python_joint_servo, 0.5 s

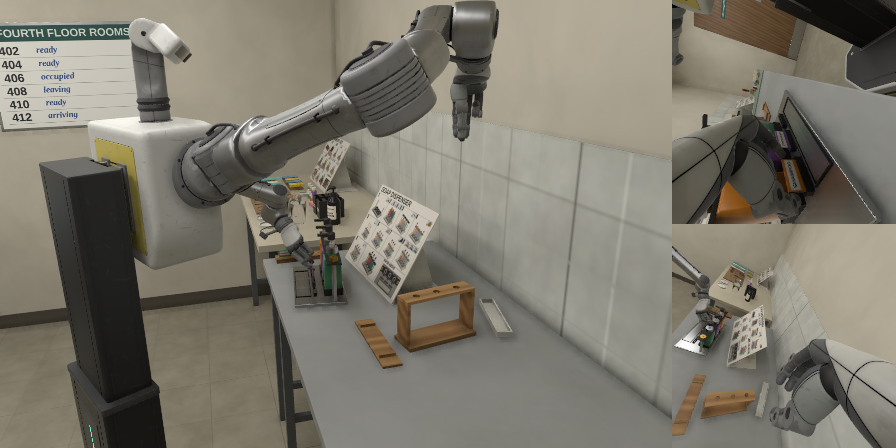R joints 120 105 -94 113 119 -67 -3, 529 -423 1398, -1 0 -100, 82 58 0, 32, tips 15 26 134, 26 74 135, 7 75 136, -11 44 71. L joints 49 59 -69 86 134 -45 -135, 616 223 898, 48 -41 -78, 58 81 -7, 36, tips 13 -14 134, 16 -86 135, 7 -47 79, -11 -44 70. Torso joints 861. Base. Camera -400 -1092 1550, 62 72 -30, 75 -66 -3
right.servo_j([2.089, 1.839, -1.647, 1.972, 2.082, -1.177, -0.055])
right.gripper.move(0.032)
right.move_thumb(0.015, 0.026, 0.134)
right.move_index(0.026, 0.074, 0.135)
right.move_middle(0.007, 0.075, 0.136)
right.move_ring(-0.011, 0.044, 0.071)
left.servo_j([0.854, 1.022, -1.207, 1.506, 2.347, -0.791, -2.355])
left.gripper.move(0.036)
left.move_thumb(0.013, -0.014, 0.134)
left.move_index(0.016, -0.086, 0.135)
left.move_middle(0.007, -0.047, 0.079)
left.move_ring(-0.011, -0.044, 0.070)
torso.move(0.861)
base.move(0.000, 0.000, 0.000)

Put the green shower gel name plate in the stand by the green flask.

right.servo_j([2.089, 1.838, -1.646, 1.971, 2.083, -1.178, -0.055])
right.move_thumb(0.014, 0.026, 0.134)
right.move_ring(-0.011, 0.044, 0.070)
left.servo_j([1.039, 1.188, -1.354, 1.716, 2.259, -0.698, -1.985])
left.move_middle(0.007, -0.047, 0.080)
left.move_ring(-0.011, -0.044, 0.071)
